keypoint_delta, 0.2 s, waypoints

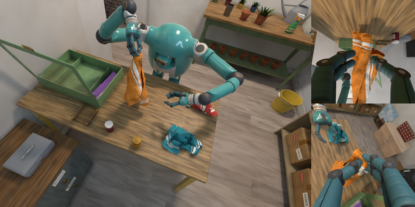R -50 540 693, 20 63 -75, -62 -51 -60, 0, tips 0 -7 146, 12 4 147, -12 5 147. L 154 808 610, -81 50 31, -36 0 -93, 32, tips 0 25 146, 12 -24 147, -12 -24 147. Base. Camera 1021, 8 81 58, 100 -9 0

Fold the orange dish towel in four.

R500500500503503502497498497t500525486i500481490m500481490 L500500500501500504498500496t500500500i500499500m500500500 B500500500
